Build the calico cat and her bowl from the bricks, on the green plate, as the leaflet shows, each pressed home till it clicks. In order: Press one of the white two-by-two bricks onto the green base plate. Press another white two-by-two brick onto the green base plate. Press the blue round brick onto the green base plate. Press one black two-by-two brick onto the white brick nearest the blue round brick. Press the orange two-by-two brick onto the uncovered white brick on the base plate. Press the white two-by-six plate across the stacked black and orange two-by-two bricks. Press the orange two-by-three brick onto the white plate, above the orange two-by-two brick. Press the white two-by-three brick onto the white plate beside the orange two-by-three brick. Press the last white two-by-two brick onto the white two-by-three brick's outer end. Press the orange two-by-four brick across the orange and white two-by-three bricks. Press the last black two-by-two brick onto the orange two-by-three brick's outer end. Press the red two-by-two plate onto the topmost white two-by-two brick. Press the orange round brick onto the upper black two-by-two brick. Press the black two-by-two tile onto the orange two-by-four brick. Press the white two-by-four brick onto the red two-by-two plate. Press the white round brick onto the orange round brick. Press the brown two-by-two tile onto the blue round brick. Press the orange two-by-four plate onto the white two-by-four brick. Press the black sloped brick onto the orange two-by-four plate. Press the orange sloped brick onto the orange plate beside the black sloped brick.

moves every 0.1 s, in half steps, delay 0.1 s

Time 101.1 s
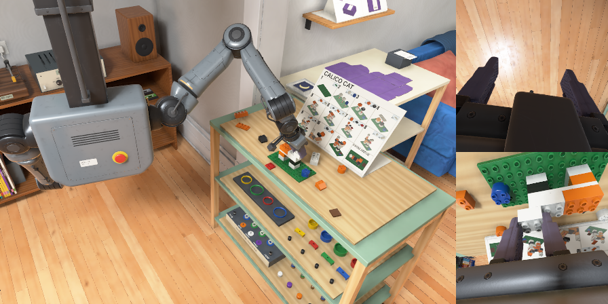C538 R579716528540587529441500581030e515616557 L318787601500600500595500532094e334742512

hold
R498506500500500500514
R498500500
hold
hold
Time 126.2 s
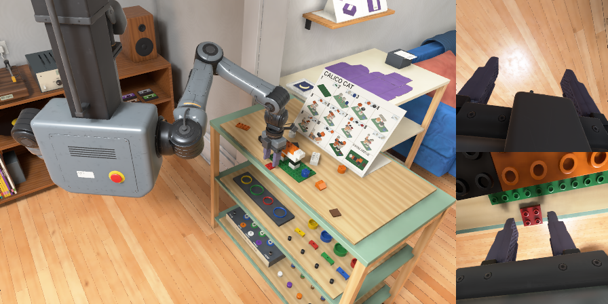C538 R552731531500600500558500419044e489633556 L379787608500600500600500493094e360742520

R500520500
R500510500
hold
hold
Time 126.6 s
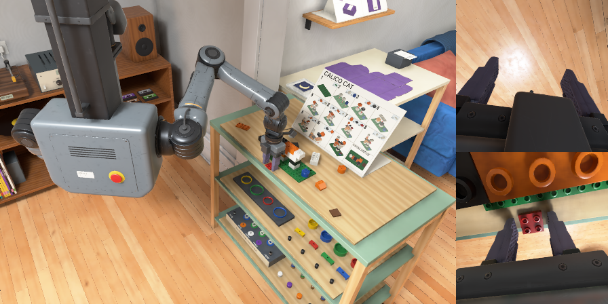C538 R552736531500600500558500419044e490636556 L379787608500600500600500493094e360742520

R500500500500500500475
hold
R500502500
hold
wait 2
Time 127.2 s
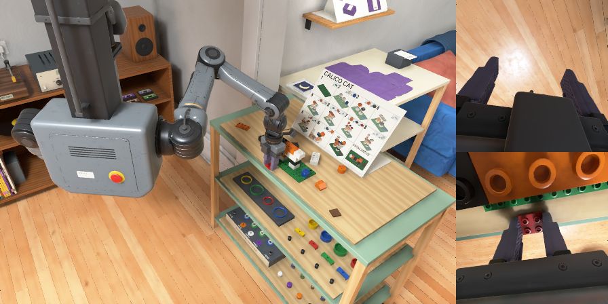C538 R552736531500600500558500419031e490636557 L379787608500600500600500493094e360742520

hold
hold
R502480500
R504458500500494500500
R510438499500480500500
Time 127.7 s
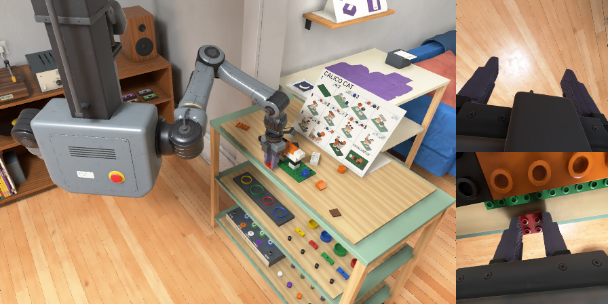C538 R553733531501600500559500419031e490635556 L378787608500600500600500493094e360742520

R520424497500468500500e501456480
R526424496500456502500e510438469
R532436496500448502500e516448471
R534448494500446500500e517468479
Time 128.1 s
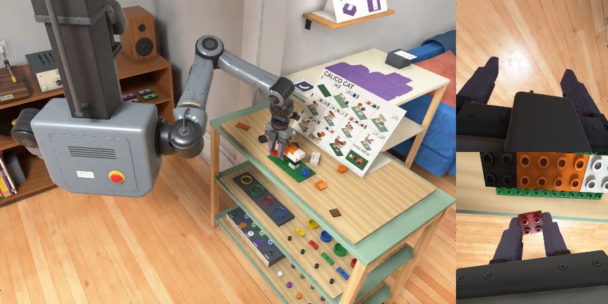C538 R557718530500600500579500439031e490625552 L379787608500600500600500493094e360742520

R532456494500446500500e518464473
R532462496500446500500e520468475
R532468496500446500500e521486485
R532474496500446500500e521484483
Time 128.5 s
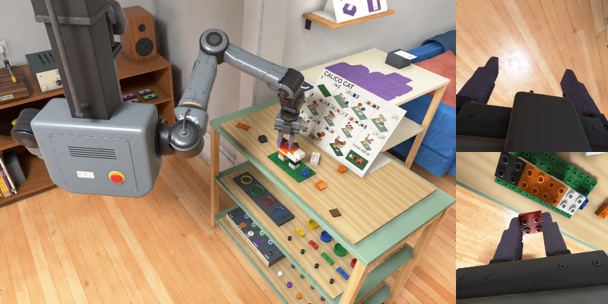C538 R564708529500600500597500477031e494617546 L379787608500600500600500493094e360742520

R532480496500446500500e522478476
R532484496500446500500e525490484
R532488496500446500500e526504494
R532496496500446500500e527500488
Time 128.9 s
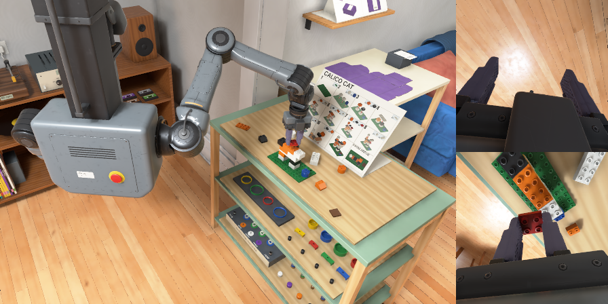C538 R572704528500600500598500518031e500614542 L379787608500600500600500493094e360742520

R530508496500448500500e529496484
R526522496500454500500e528508494
R520532499500464500500
R512534499502480498500
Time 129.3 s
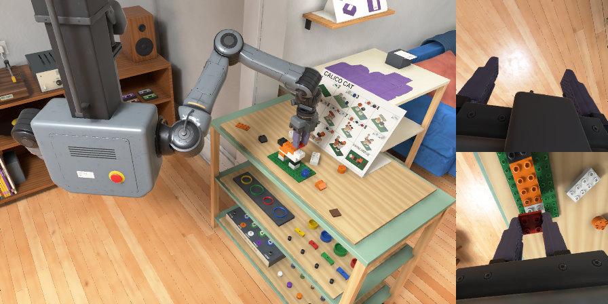C538 R578707527499600500585501553031e506615540 L379787608500600500600500493094e360742520

R504528500502492500500
R500516500500498500500
R500504500
hold
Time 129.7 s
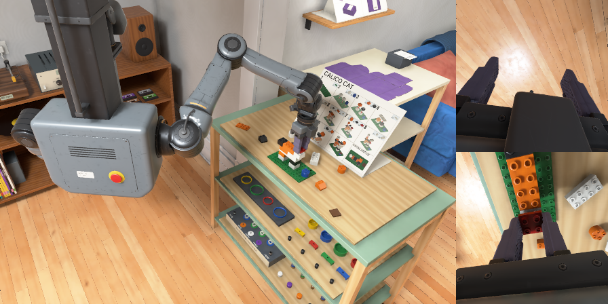C538 R579711527500600500581500559031e509619541 L379787608500600500600500493094e360742520

hold
R500506500
R502512500
R502512500
R500508500
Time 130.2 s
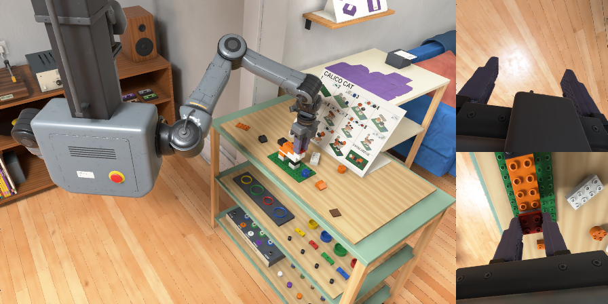C538 R579713527500600500581500558031e509620542 L379787608500600500600500493094e360742520

R498510500
R496514500
R494516498
R494518498
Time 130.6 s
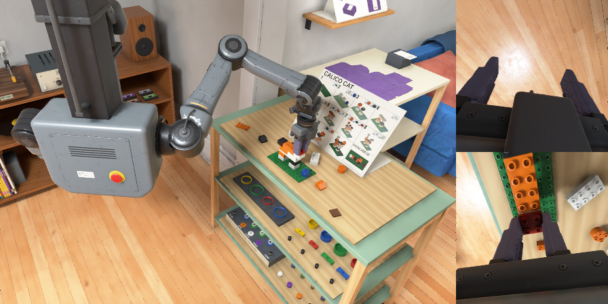C538 R579714527500600500581500559031e509621542 L379787608500600500600500493094e360742520

hold
hold
R496508498500500500514
R498502498
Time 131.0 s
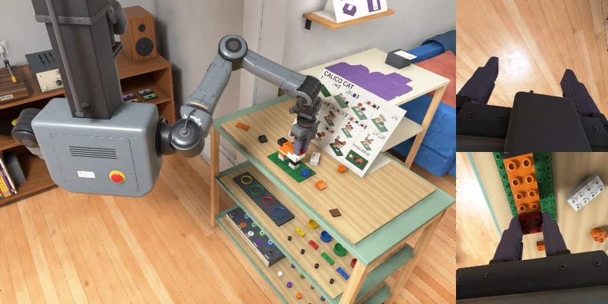C538 R579714527500600501581500559031e509621542 L379788608500600500600500493094e360742520

R500500500
hold
hold
R500498500
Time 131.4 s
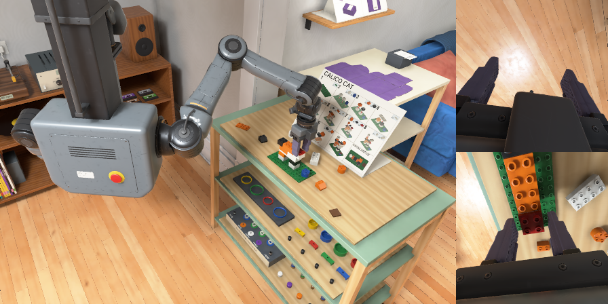C538 R579714527500600500581500559045e509621542 L378787608500600500600500493094e360742520

hold
hold
hold
R508482499500502500500
R524468500500508500500
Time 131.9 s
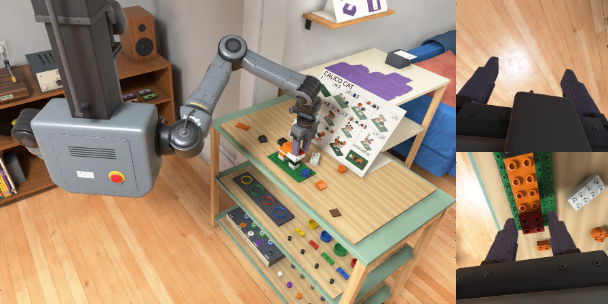C538 R579714527500600500581500559045e509621542 L379787608500600500600500493094e360742520

R558472498498518500500
R590484498498528500500
R608500497500534500500e591504430
R616516496502538500500
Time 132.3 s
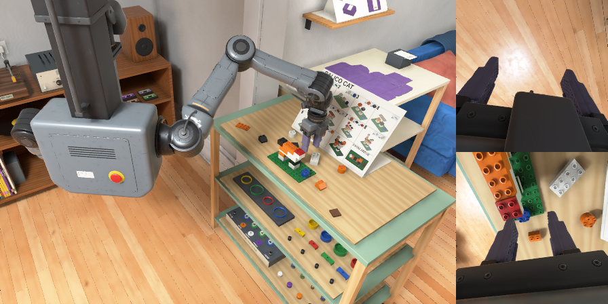C538 R591708527500600499588500547045e519619535 L378787608500600500600500493094e360742520

R616534498502538500500
R608546499500534498500
R584554498500526498500
R560558500500518498500
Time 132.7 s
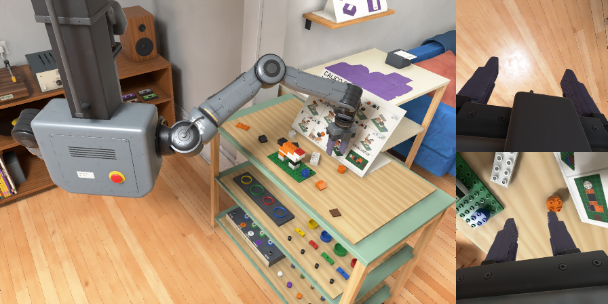C538 R616715527499600500598501521045e541627517 L379787608500600500600500493094e360742520

R532550500500512498500
R512536501
R504518502
R502506500
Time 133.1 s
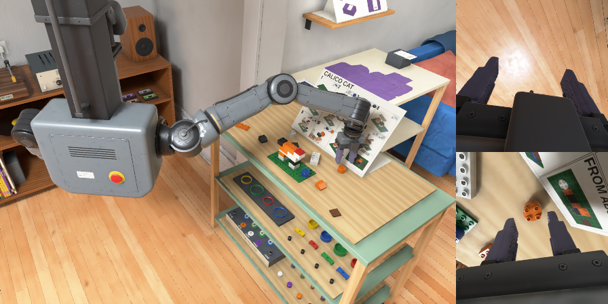C538 R624725527500600499599500512045e549638511 L379787608500600500600500493094e360742520

hold
hold
R498514500
R498528502
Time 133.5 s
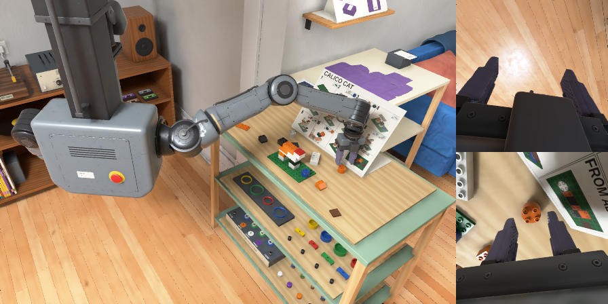C538 R625726527500600500599500512045e549638511 L379787608500600500600500493094e360742520

R498534502
R500532500
R500526498
R500520500
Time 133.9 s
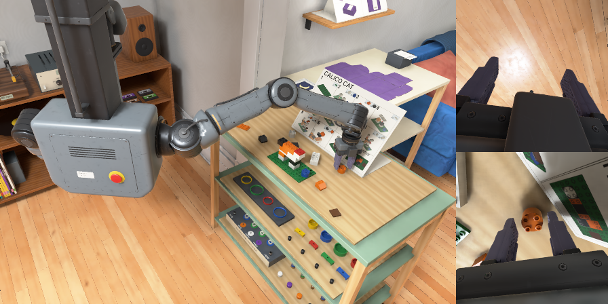C538 R624733527500600499599500512045e550642512 L378787608500600500600500493094e360742520

hold
hold
R500500500502500500474
hold
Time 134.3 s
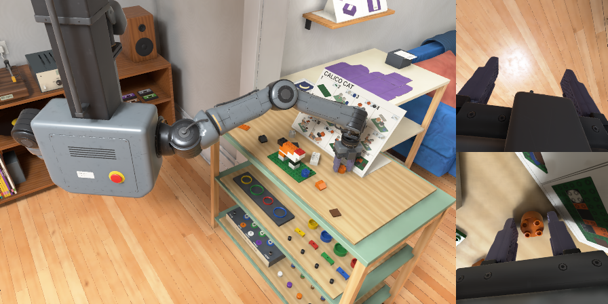C538 R624735527500600500599500512045e550643513 L378787608500600500600500493094e360742520

R500502500
hold
hold
hold
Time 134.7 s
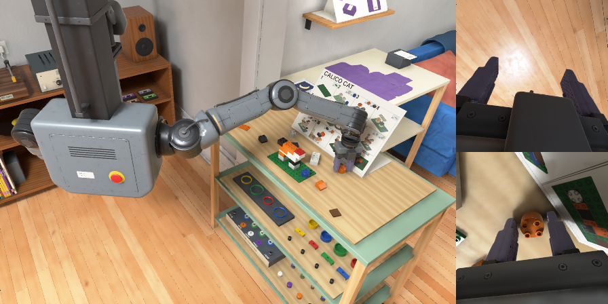C538 R624735527500600500599500512036e550643512 L379787608500600500600500493094e360742520

hold
hold
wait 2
R500480500
R494458502
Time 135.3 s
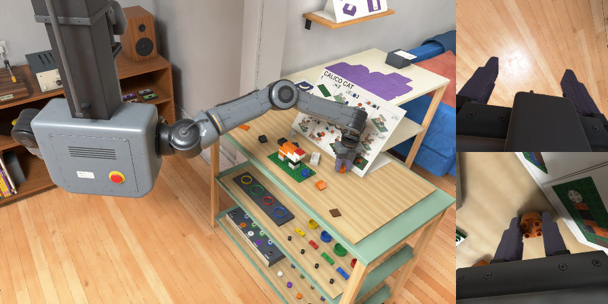C538 R624735527500600500599500512030e550643512 L379787608500600500600500493094e360742520

R480436507498496500500
R461424515498490500500
R437424522500484502500
R418434528500480502500e428430555
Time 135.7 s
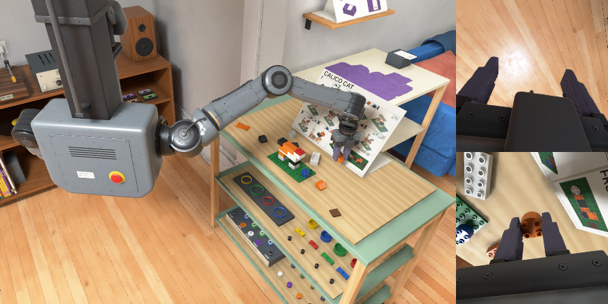C538 R618720529501600500599499517030e544633516 L379788608500600500600500493094e360742520

R406446532500476502500e414438562
R398460535498474502500e408452564
R394472535498474502500
R392480537500474500500
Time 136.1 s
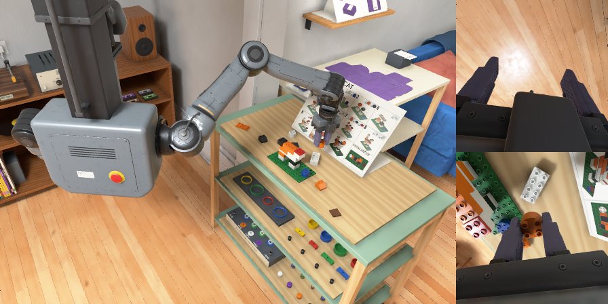C538 R597709536500600500594500535030e526620530 L379787608500600500600500493094e360742520

R390488538500472500500
R392496537498472502500
R408506532498478502500
R428512525500482502500e437500522
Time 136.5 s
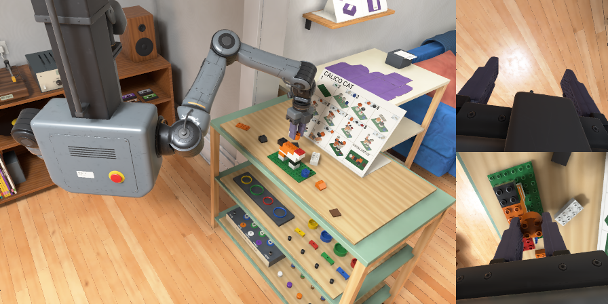C538 R574707544501600500585499553030e503616542 L378787608500600500600500493094e360742520

R455516515500488502500e463502513
R476518508500494500500e483506509
R492512503
hold
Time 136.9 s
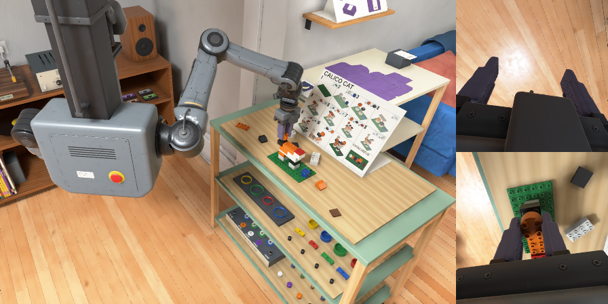C538 R565710547500600500581500559030e493617546 L379787608500600500600500493094e360742520

R500500500
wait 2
R500506500
R500512500
R500512500
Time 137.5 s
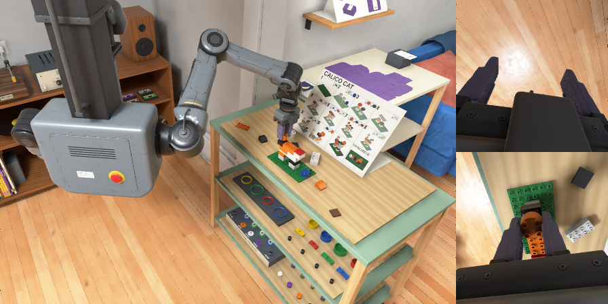C538 R565711547500600500581500559030e493617546 L379787608500600500600500493094e360742520

R500510498
R498510498
R498514496
R498516496
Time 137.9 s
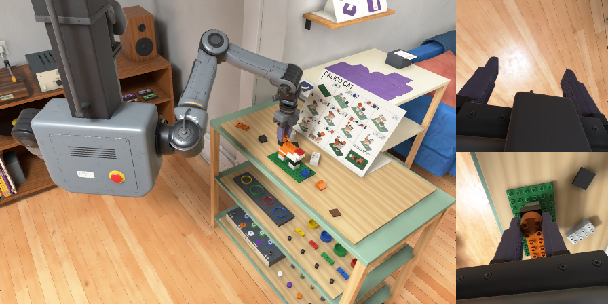C538 R565712547500600501581499559030e493618547 L379787608500600500600500493094e360742520

R496516496
R496518496
hold
hold
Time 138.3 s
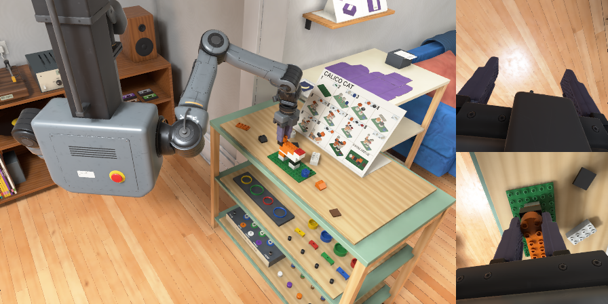C538 R565713547500600500581500559030e493619547 L379787609500600500600500493094e360742520

R498508498500500502514
R500502498
R500500498
hold
R500500500
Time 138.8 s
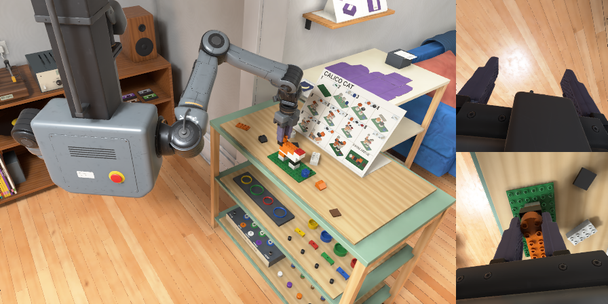C538 R565713547500600501581500559030e494619547 L378788608500600500600500493094e360742520

hold
hold
hold
R502482504500504500500
